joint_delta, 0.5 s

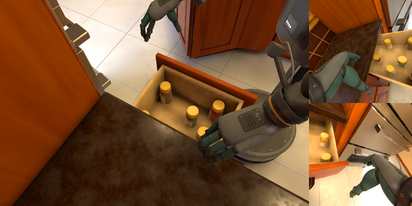R joints 84 45 -62 108 -119 92 -127, 500 -147 205, 1 1 -100, 100 4 1, 96, tips 15 -12 123, 21 106 124, 4 106 125, -13 107 122, -28 104 102. L joints 92 66 -54 107 78 -97 35, 450 281 282, 0 0 -100, -100 0 0, 96, tips 15 12 123, 21 -106 124, 4 -106 125, -13 -107 122, -28 -104 102. Torso joints 586. Camera 608 421 779, -3 -48 -88, -97 22 -8

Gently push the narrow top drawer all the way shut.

R352712542729509255411500 L499501500502500501501500
